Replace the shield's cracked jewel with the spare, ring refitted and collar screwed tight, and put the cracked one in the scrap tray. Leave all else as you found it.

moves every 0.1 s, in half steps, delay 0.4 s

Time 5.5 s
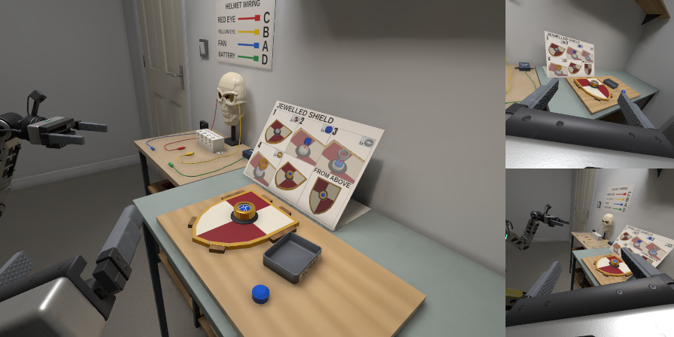C526 R458549305486507599591462516110e445614249 L399562422600507502502494400110e307620415

hold
B503500495
B511500482
B521499465
R502502500 L504502500 B530499451
B536498441
R500500500 L502500500 B538498436
B538498437
B534498442
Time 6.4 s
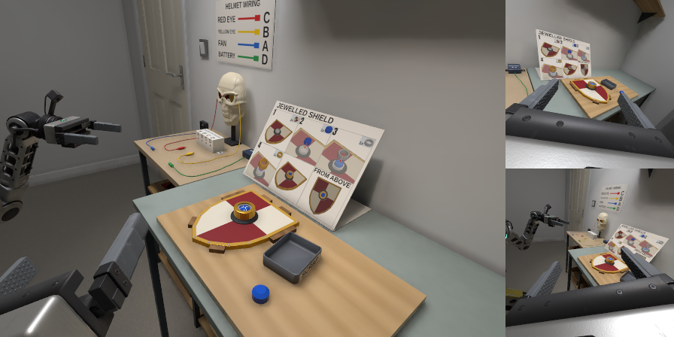C526 R462549300495507600592462507110e444614246 L415562422599507492493494400110e323620425

B528498452
B520499467
B509500484
R500498502 L496500502
hold
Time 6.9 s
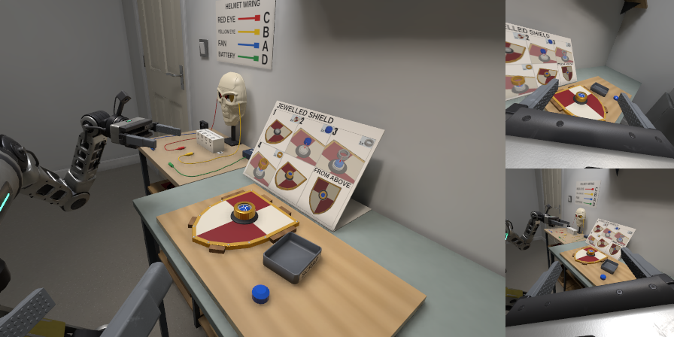C526 R471549288518507598591462486110e441614239 L453562417595507470471494405110e364620440

hold
hold
hold
R508506516498502502500 L508504496504502504500
R518512536 L518510492508506510497
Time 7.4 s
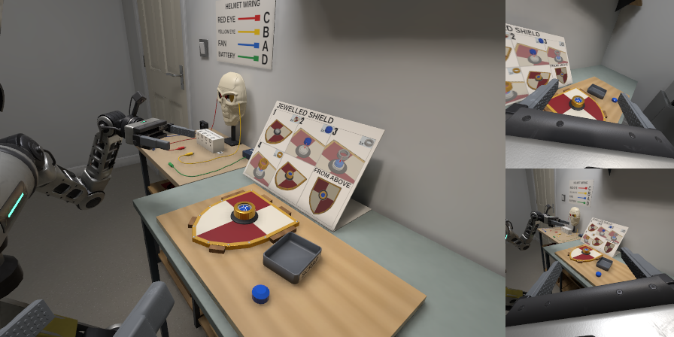C526 R472549287520507598591462484110e441614238 L457563416594507468468494405110e369620442

R531520562496504506500 L530518490514508518500
R541528583494506508500 L538524486520510524495
R543532593492508508500 L542526485522512526500
R541534595492508508500 L544528485522514528500
R537536596492508510500 L544528485522514528500
R533536596492510510500 L542526485524512526496
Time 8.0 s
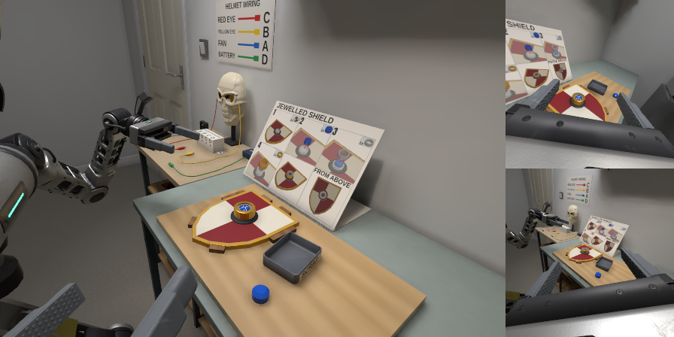C526 R477552297522510597592464483110e441614238 L462565414591519464464498407104e374612449

R525538598492510510500 L542524485522512526500
R515540596490510512494 L540524487522512528497
R507538582488512516500e550428493 L536522488522512526500
R501534566486516518494e562462527 L530518490520512522500
R497534564482520520500e579494567 L526518492518512522500
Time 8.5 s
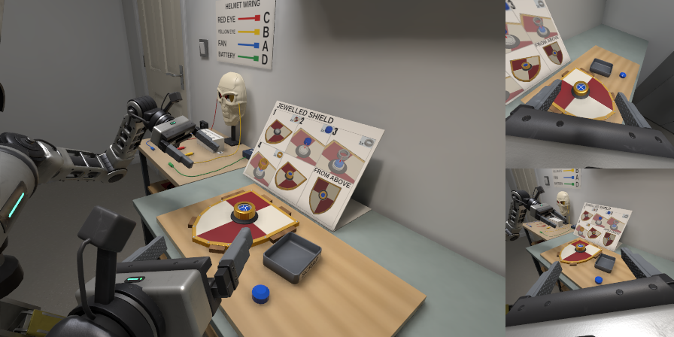C526 R488562324528520594593471478110e447604233 L474573410578550461452507413100e392599453

R491538570480520524494e587504595 L524518494520512526495
R485540572480520524500e583502611 L522518494522512528500
R479540572478520524493 L522518492522512526500
R473542570478520524500 L520518494522512526500e540448483
R467542568480520524496 L518516496524514526496e532430488
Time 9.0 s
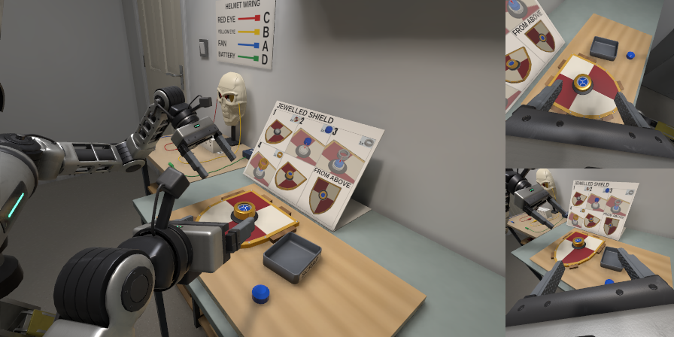C526 R488573347536541584593484467092e466596245 L484579407555576466438510422092e408588450

R467538560482518522500 L522518494522514526500e534434480
R471532550484516518500 L530524492522512526500e542438467
R478522536488512514500 L536534490522512526500
R486514520492506508500e508482532 L540542491522512526500e549452447
R494508510496502504500 L530542494520512524500e539456448
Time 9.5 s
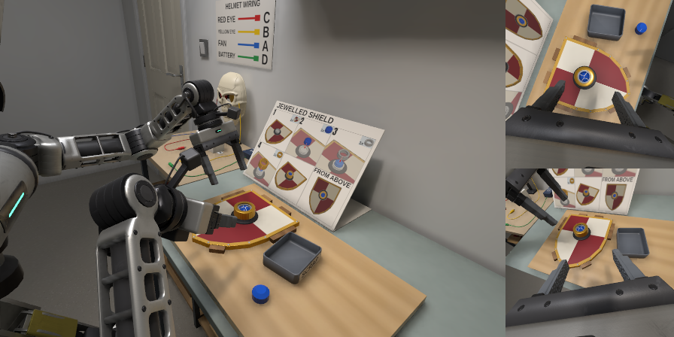C526 R481585366539564566588497452081e481594277 L490584405529593479427508432088e420573444

L514532500518510518500e527472460
R498500502500500502500 L502524500512506514500e514488474
L500514502508504508500e510492484
L500508502504502504500
hold
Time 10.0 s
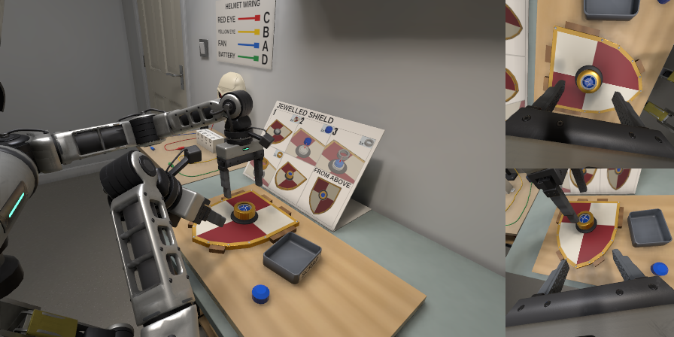C526 R477589371538572559585499447081e482592287 L498594404504600496418501442088e431561431

hold
L500502500500502500496
L500518500500516500500
L500536498500532500494
L500548500500538500500
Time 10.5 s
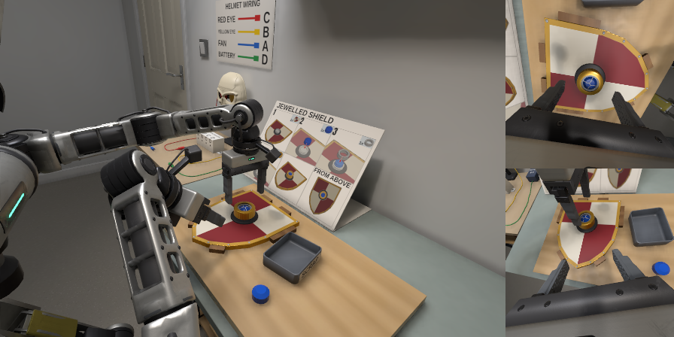C526 R477588372537572559584500446081e482592287 L498597404500600500417500444088e432560428

L500548500500538500500
L500538500500538500500
L500522498500536498500
L500510500500522500500
L500502500500506500497
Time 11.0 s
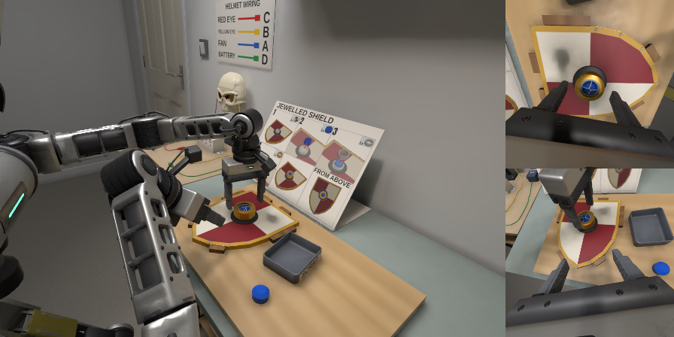C526 R477588372537572559584500447081e482592287 L498605404500600500407500464078e432565430

L500500500500500500497
L500500500500498500460
L500500500500498500460
L500500500500500500490
L500500500500500500490
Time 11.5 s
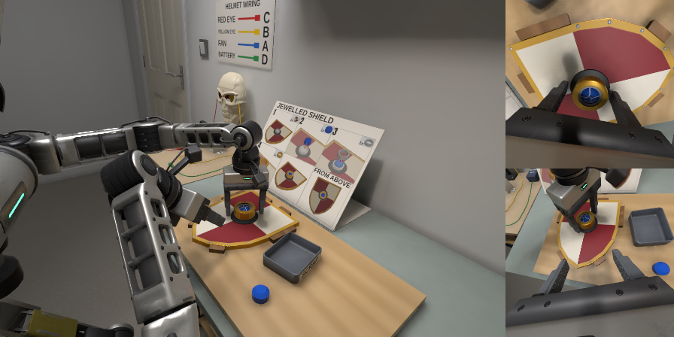C526 R477588372537572559584500447081e482592287 L498609404500600500401500485075e432566430

L500500500500500500490
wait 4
L500500500500458500500
L500500500500416500500
L500500500500400500500
L500500500500398500500
L500500500500398500500
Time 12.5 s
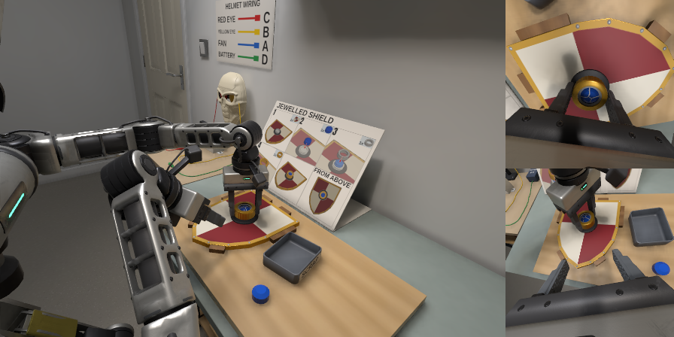C526 R477588372537572559584500447081e482592287 L498609404500600500404500473057e432566430

L500500500500400500500
L500500500500400500500
L500500500500400500500
L500500500500402500500
L500500500500402500500
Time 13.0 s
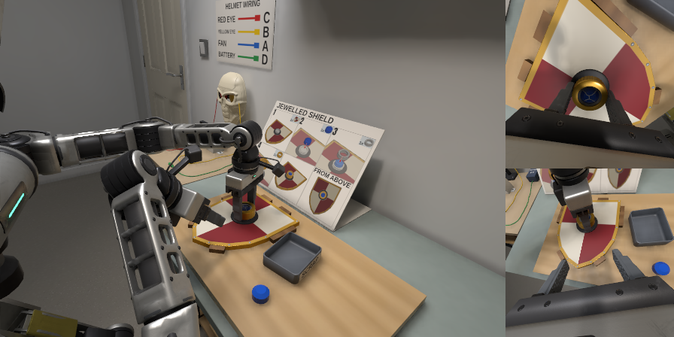C526 R477588372537572559584500447081e482592287 L498609404500600500467500406057e432567430

L500500500500400500500
L500500500500400500500
L500500500500400500500
L500500500500400500500
L500500500500400500500
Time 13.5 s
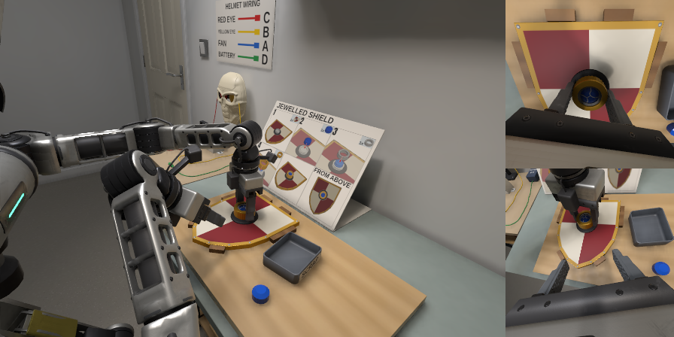C526 R477588372537572559584500447081e482592287 L498609404500600500558500418057e432567430

L500500500500400500500e502514496
L500500500500400500500
L502500500500400500500
L502500498500402500500
L502500500500408500513
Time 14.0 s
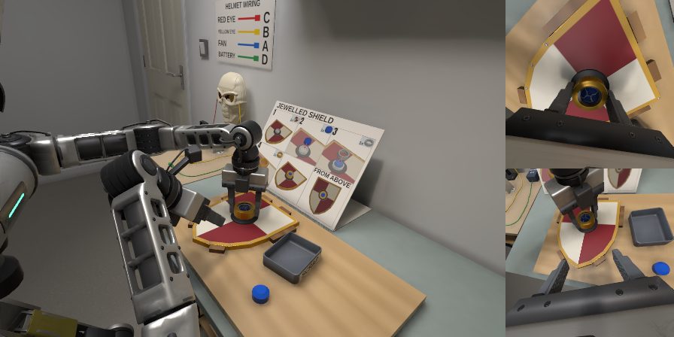C526 R477588372537572559584500447081e482592287 L498609404500600500600500500057e432569429

L502500500500444500500
L500500500500490500500
L498500500500544500500
L500500500500584500500
L502498500500600500500
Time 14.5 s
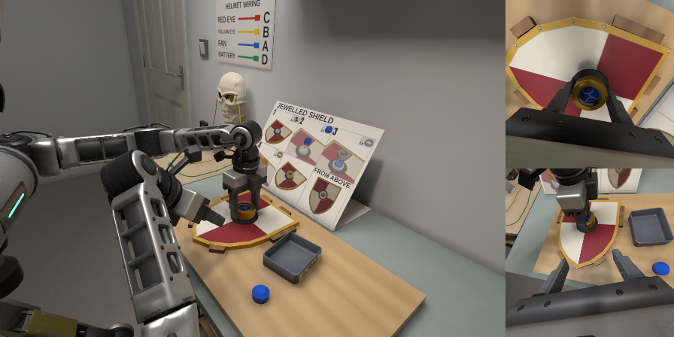C526 R477588372537572559584500447081e482592287 L498609404500600500569500572070e432570429

L500500500500602500500
L500500500500602500500
L500500500500602500500
L500500500500602500500
L500500500500602500500
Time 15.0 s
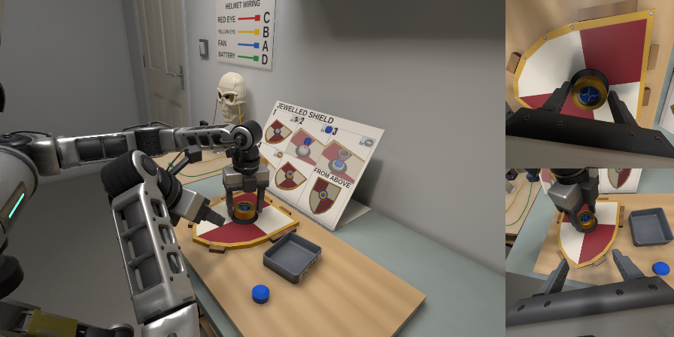C526 R477588372537572559584500447081e482592287 L498609404500600500600500509070e432569429

L500500500500602500500
L500500500500604500500
L500500500500604500500
L500500500500602500500
L500500500500602500500
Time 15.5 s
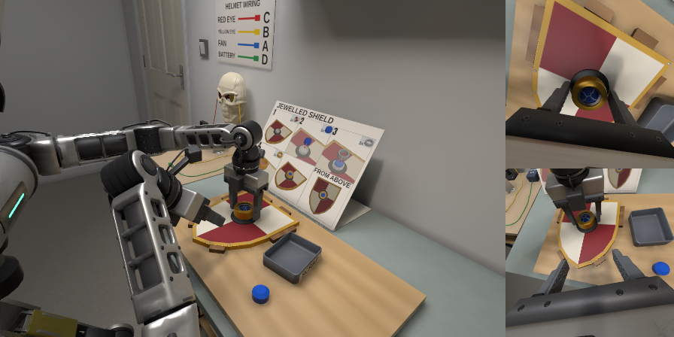C526 R477588372537572559584500447081e482592287 L498609404500600500555500417070e432568430

L500500500500602500500
L500500500500602500500
L500500500500602500500
L500500500500602500500
L500498500500602500500
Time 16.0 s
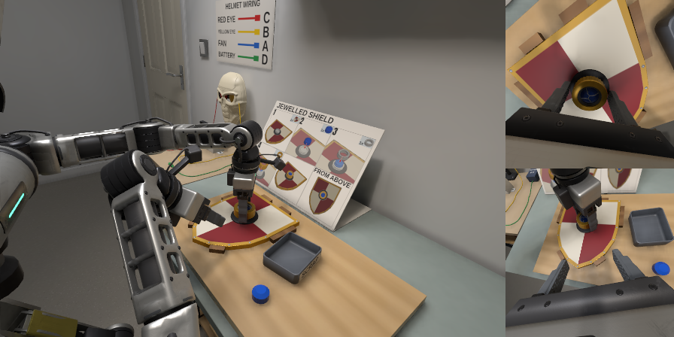C526 R477588372537572559584500447081e482592287 L498609404500600500471500404070e432567430

L500498500500602500500
L500500500500602500500
L500502500500602500500
L500500500500602500500
L500500500500602502500
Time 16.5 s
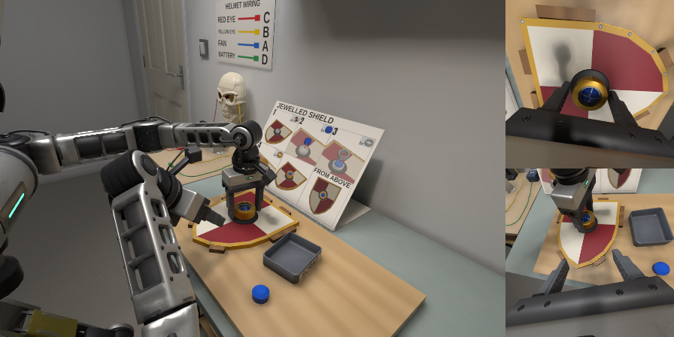C526 R477588372537572559584500447081e482592287 L498609404500600500404500471070e432566430

L500500500500602502500
L500500500500604500500
L500500500500604500500
L500500500500602500500
L500500500500594500460
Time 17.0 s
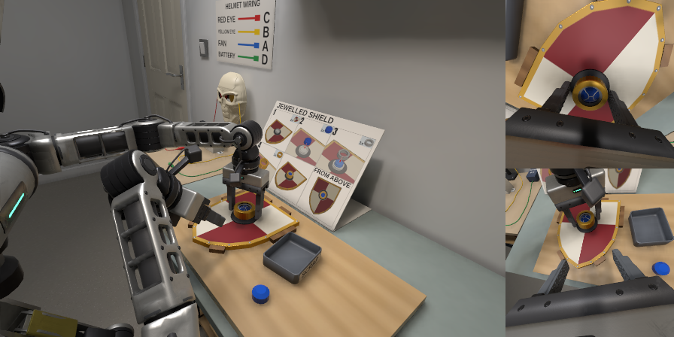C526 R477588372537572559584500447081e482592287 L498609404500600500422500563070e432565430

L500500500500556500460
L500500500500516500460
L500500500500502500490
L500500500500500500490
L500500500500498500490
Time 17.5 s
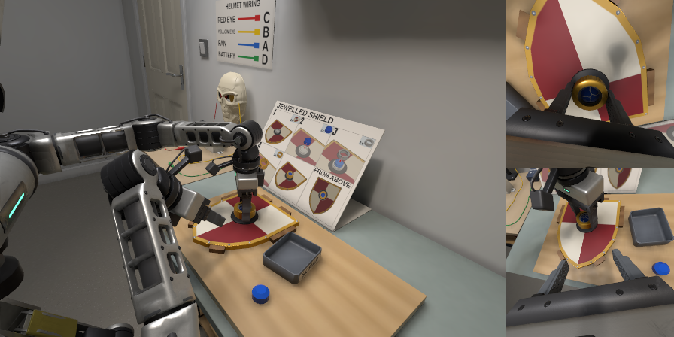C526 R477588372537572559585500447081e482592287 L498609404500600500495500600057e431564430

hold
hold
hold
L500500500500456500500
L500500500500414500500
L500500500500400500500
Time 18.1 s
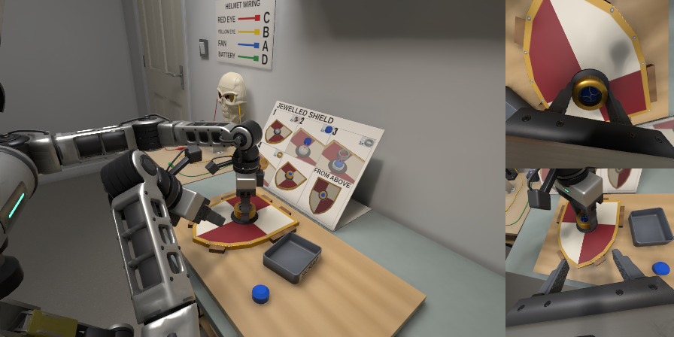C526 R477588372537572559584500447081e482592287 L498609404500600500495500600057e431564430

L500500500500398500500
L500500500500396500500
L500500500500396500500
L500500498500398500500
L500500498500398500500
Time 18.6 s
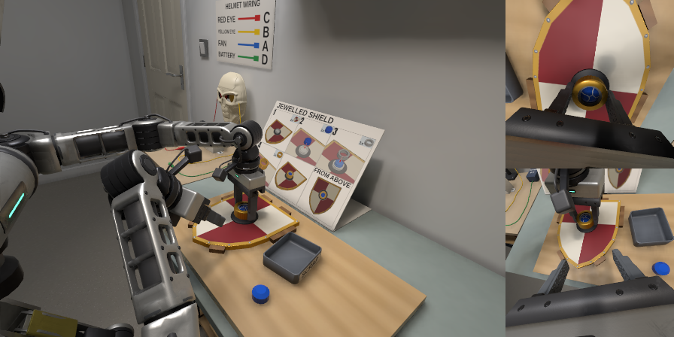C526 R477588372537572559584500447081e482592287 L498609404500600500431500572057e432565430

L500500498500398500500e502510498
L500500500500398500500
L500500500500398500500
L500500500500398500500
L502500500500396500500
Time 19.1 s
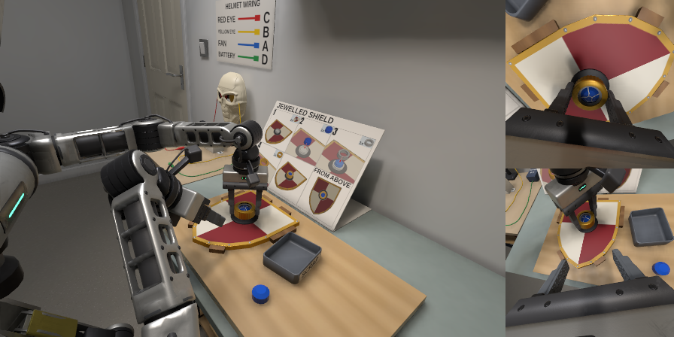C526 R477589372537572559584500447081e482592287 L498609404500600500404500473057e432566430

L502500500500396500500
L502500500500398500500
L502500500500398500500
L502500500500398500500
L502500500500398500500
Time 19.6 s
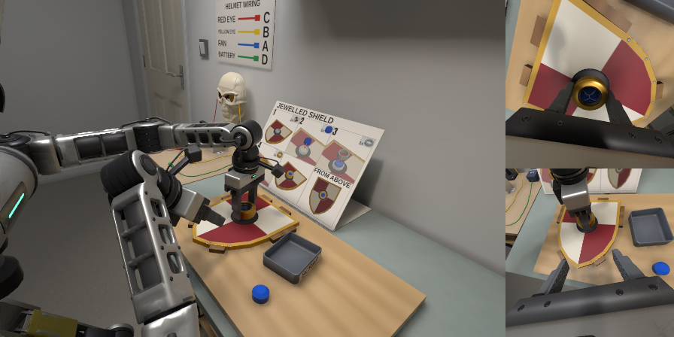C526 R477588372537572559584500447081e482592287 L498609404500600500460500408057e432567430

L502500500500396500500
L502500500500396500500
L502500500500398500500
L502500500500398500500
L500500500502398500500
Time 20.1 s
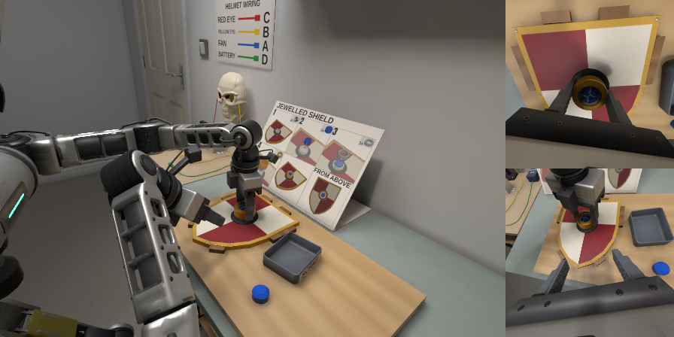C526 R477588372537572559585500447081e482592287 L498609404500600500562500421057e432567430

L500500500502398500500
Re500500498 L500500500500396500500e502510496
L500500500500396500500
L500500500500398500500
L500500500500406500513
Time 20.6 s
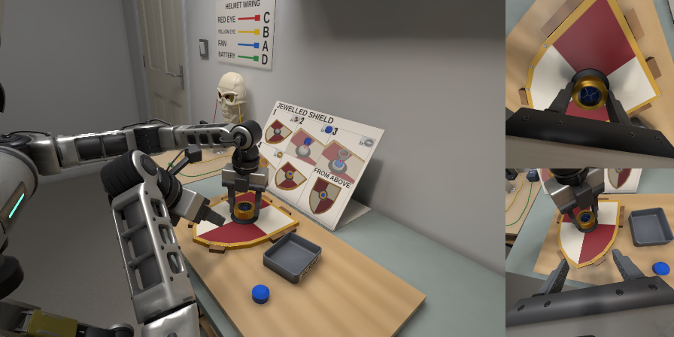C526 R477588372537572559584500447081e482592287 L498609404500600500600500497057e432568430

L500500500500442500500
L500500500500490500500
L500500500500544500500
L500500500500584500500
L500500500500600500500
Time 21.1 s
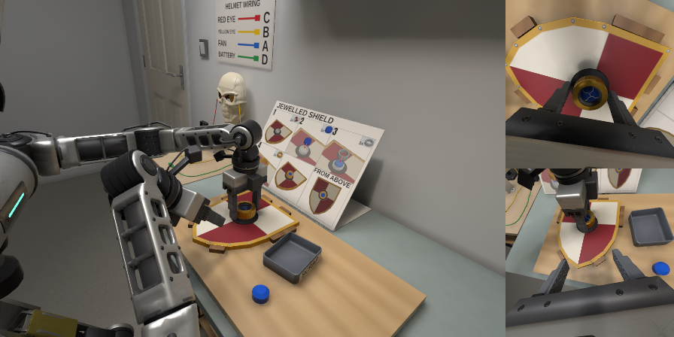C526 R477588372537572559584500447081e482592287 L498609404500600500569500572070e432570429

L500500500500602500500
L500500502500602500500
L500500502500602500500
L500498500500602500500
L500498500500602500500
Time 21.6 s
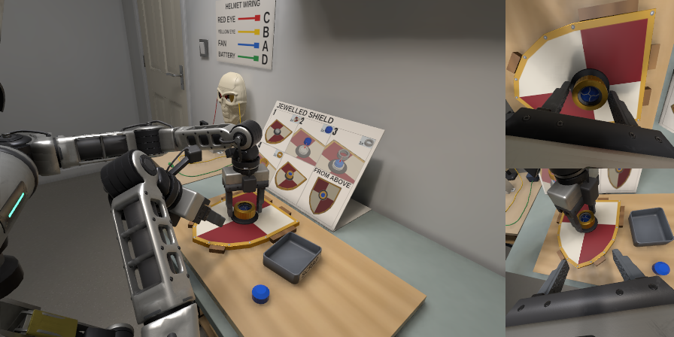C526 R477588372537572559584500447081e482592287 L498609404500600500600500499070e432569429

L500500500500602500500
L500502500500604500500
L500500500500604500500
L500500500500602500500
L500500500500602500500
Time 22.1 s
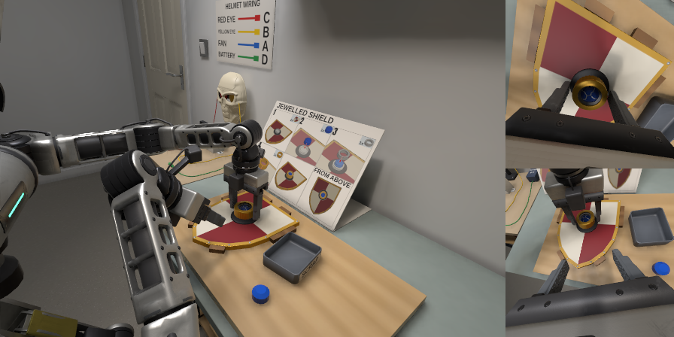C526 R477588372537572559584500447081e482592287 L498609404500600500563500423070e432567430

L500500500500602500500
L500500500500602500500
L500500500500602500500
L500498500500602500500
L500498500500602500500
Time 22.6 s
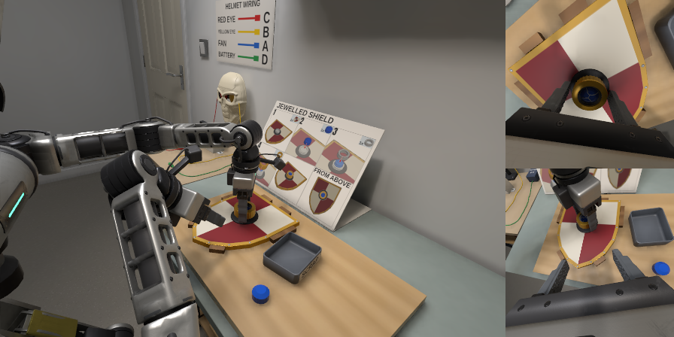C526 R477588372537572559584500447081e482592287 L498609404500600500471500404070e432566430

L500500500498602500500
L500502500498604500500
L500502500500602500500
L500500500500602500500
L500500500500602500500
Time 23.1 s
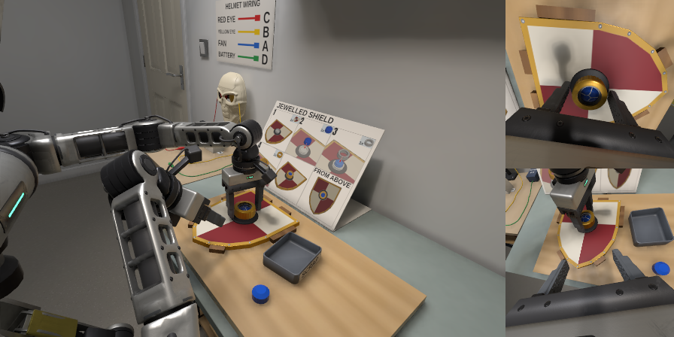C526 R477588372537572559584500447081e482592287 L498608404500600500404500471070e432565430

L500500500500602500500
L500500500500604500500
L500498500500604500500
L500500500500602500500
L500500500500594500460
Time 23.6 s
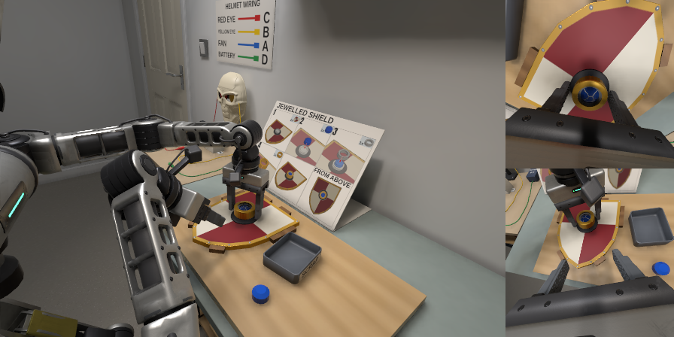C526 R477588372537572559584500447081e482592287 L498609404500600500429500571070e431565430

L500500500500556500460
L500500500500516500460
L500500500500500500490
L500500500500500500490
L500500500500500500490
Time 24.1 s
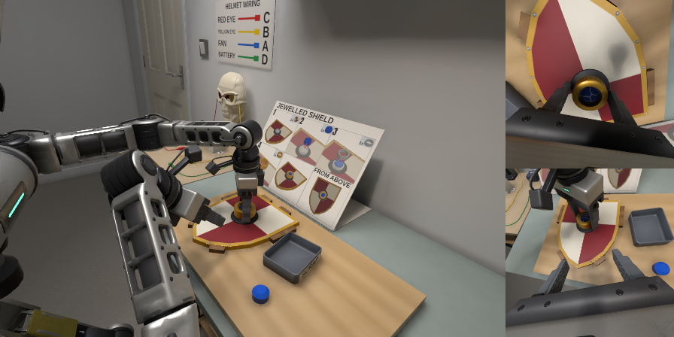C526 R477588372537572559584500447081e482592287 L498609404500600500495500600057e431564430

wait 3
L500500500500456500500
L500500500500412500500
L500500500500398500500
L500500500500398500500
L500500500500398500500
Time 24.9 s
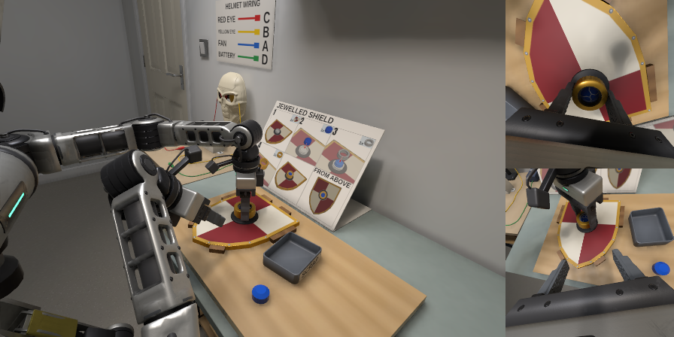C526 R477588372537572559584500447081e482592287 L498609404500600500482500598057e431564430

L500500500500398500500
Re500498500 L500500500500398500500e502508498
L500500500500396500500
L500500500500396500500
L500500500500398500500
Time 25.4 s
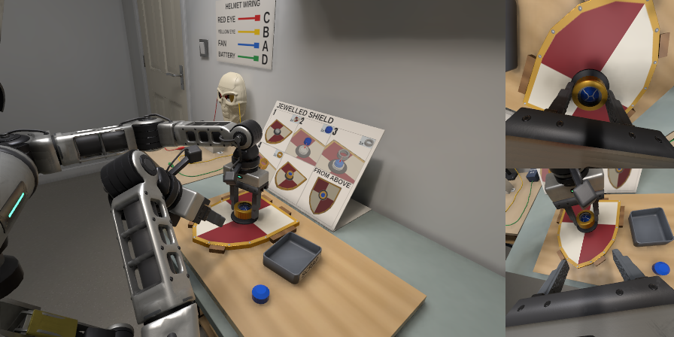C526 R477588372537572559584500447081e482592287 L498609404500600500409500541057e431564430

L500500500500398500500
L500500500500398500500
L500500500500398500500
L500500500500398500500
L500500500500396500500
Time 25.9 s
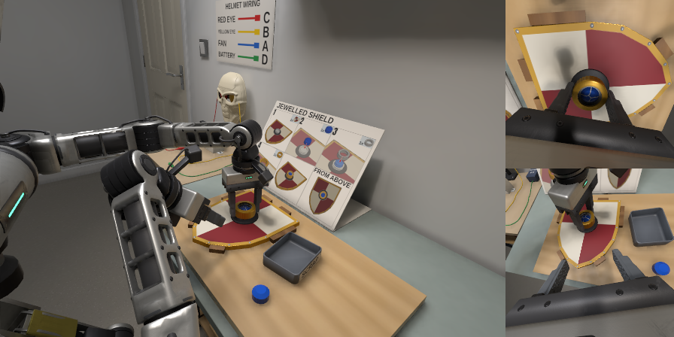C526 R477588372537572559584500447081e482591287 L498609404500600500415500447057e432566430

L500500500500396500500
L500500500500398500500
L500500500500398500500
L500500500500398500500
L500500500500398500500
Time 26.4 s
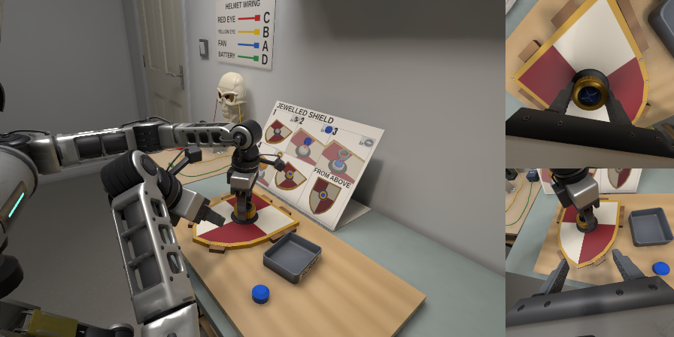C526 R477588372537572559584500447081e482591287 L498608404500600500507500400057e432566430

L500500500500398500500
L500500500500396500500
L500500500500396500500e502510496
L500500500500398500500
L500500500500398500500
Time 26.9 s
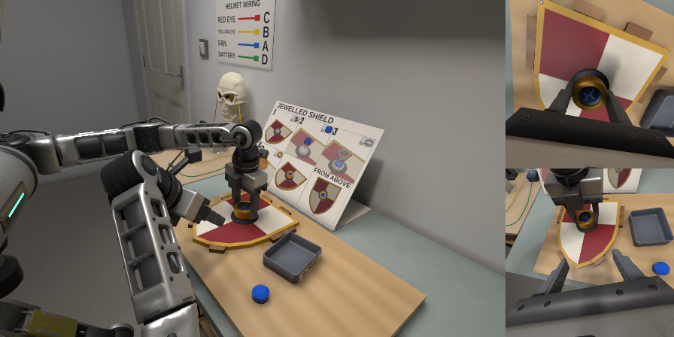C526 R477588372537572559584500447081e482591287 L498608404500600500587500450057e432567430

L500500500500398500500
L500500500500398500500
L500500500500404500513
L500500500500442500500
L500500500500490500500
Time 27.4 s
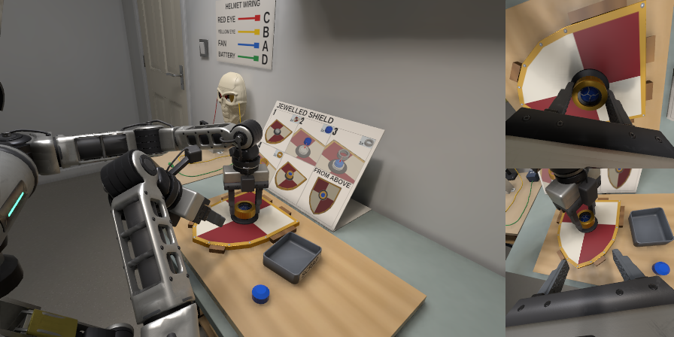C526 R477588372537572559585500447081e482591287 L498608404500600500590500544057e432569429

L500500500500544500500
L500500500500584500500
L500500500500600500500
L500500500500602500500
L500500500500602500500
